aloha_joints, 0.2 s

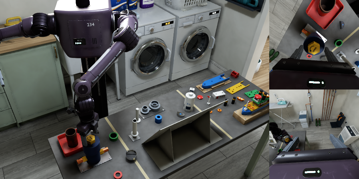R joints -26 72 56 118 -65 6 -96, 511 -384 476, 78 35 -52, 41 -91 0, 110. L joints 102 -3 -131 68 -55 25 -137, 547 -1 176, 0 0 -100, -84 54 0, 75. Torso joints 825. Base. Camera 1372 111 1107, -78 9 -62, 11 99 1
[1.780, -0.051, -2.279, 1.193, -0.952, 0.440, -2.395, 0.68, -0.448, 1.261, 0.981, 2.055, -1.132, 0.110, -1.673, 1.00, 0.825, 0.000, 0.000, 0.000]

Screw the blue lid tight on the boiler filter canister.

[1.852, 0.018, -2.222, 1.290, -0.977, 0.414, -2.326, 0.68, -0.448, 1.260, 0.983, 2.058, -1.134, 0.109, -1.671, 1.00, 0.825, 0.000, 0.000, 0.000]
